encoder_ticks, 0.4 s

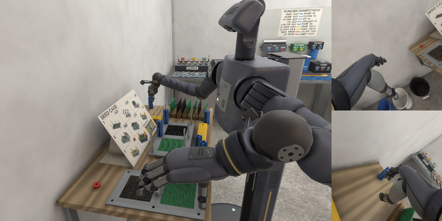R joints 2 51 21 92 12 -86 56, 433 -680 129, 3 -11 -99, 28 -95 12, 48, tips 15 15 124, 23 79 125, 7 79 126, -10 40 66, -21 39 59. L joints -60 60 89 122 104 -66 -14, 359 470 342, 29 -9 -95, -91 27 -30, 96, tips 15 12 123, 21 -106 124, 4 -106 125, -13 -107 122, -28 -104 102. Torso joints 699. Base. Camera 379 770 647, -3 -92 -40, -100 5 -3
2071,2630,2285,3096,2181,1070,2686,48,15,15,124,23,79,125,7,79,126,-10,40,66,-21,39,59,1366,2728,3061,3436,3229,1297,1889,96,15,12,123,21,-106,124,4,-106,125,-13,-107,122,-28,-104,102,699,0,0,2048

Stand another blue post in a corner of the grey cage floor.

2169,2684,2269,2957,2242,1096,2606,49,15,15,124,23,79,125,7,79,126,-10,41,65,-21,39,59,1366,2728,3061,3436,3228,1297,1889,96,15,12,123,21,-106,124,4,-106,125,-13,-107,122,-28,-104,102,699,0,0,2048
